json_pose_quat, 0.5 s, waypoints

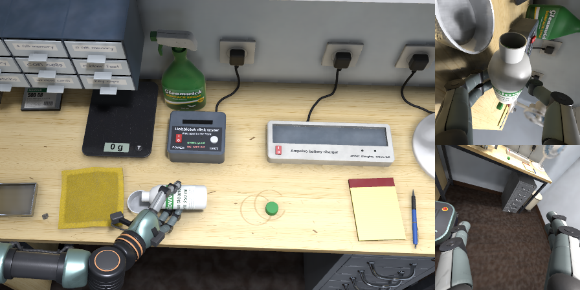R 507 -343 158, 29 82 -50, 91 -7 42, 126, tips 0 -75 146, 12 74 147, -12 74 147. L 451 471 52, 46 79 -40, 9 41 91, 47, tips 0 34 145, 12 -29 146, -12 -31 146. Camera 568 92 1062, -2 45 -89, 100 4 -1
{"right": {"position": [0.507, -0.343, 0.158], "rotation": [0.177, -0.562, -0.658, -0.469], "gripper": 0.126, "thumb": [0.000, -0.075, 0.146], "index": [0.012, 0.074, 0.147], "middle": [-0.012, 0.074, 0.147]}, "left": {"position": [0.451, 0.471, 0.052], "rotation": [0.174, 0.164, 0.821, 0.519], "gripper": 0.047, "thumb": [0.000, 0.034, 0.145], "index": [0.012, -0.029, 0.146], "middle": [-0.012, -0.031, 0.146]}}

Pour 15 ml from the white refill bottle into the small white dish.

{"right": {"rotation": [0.176, -0.562, -0.658, -0.469]}, "left": {"position": [0.451, 0.471, 0.054], "rotation": [0.198, 0.149, 0.813, 0.527], "gripper": 0.032, "thumb": [0.000, 0.020, 0.142], "index": [0.012, -0.020, 0.144], "middle": [-0.012, -0.020, 0.144]}}
